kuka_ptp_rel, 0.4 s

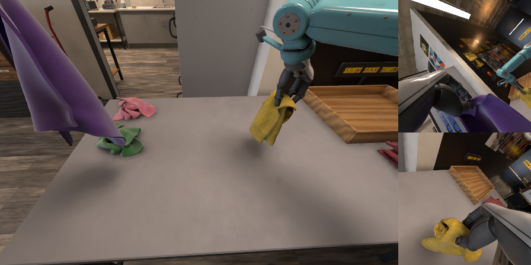R joints 127 30 -106 79 89 -104 117, 590 -247 1031, -5 18 -98, 26 -95 -19, 10, tips 14 33 125, 22 58 125, 4 58 126. L joints 115 83 -54 114 126 -47 -6, 440 253 1299, 50 -57 -65, -43 48 -76, 2, tips 15 -37 124, 21 -54 127, 4 -54 126. Torso joints 220. Base. Head 0 43. Camera 189 0 1279, 73 0 -68, 0 -100 0

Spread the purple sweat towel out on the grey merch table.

R: PTP_REL {A1 -0.19, A2 -0.36, A3 -1.30, A4 -5.84, A5 -0.04, A6 -1.70, A7 1.78}
R: GRIP(0.0)
R: SET_thumb({thumb_x -0.1, thumb_y 3.6, thumb_z -1.1})
R: SET_index({index_x -0.8, index_y -3.0, index_z -0.5})
L: PTP_REL {A1 0.32, A2 -0.15, A3 0.17, A4 -0.17, A5 -0.08, A6 -0.32, A7 0.25}
L: GRIP(0.0)
SET_torso({t1 -1.7})
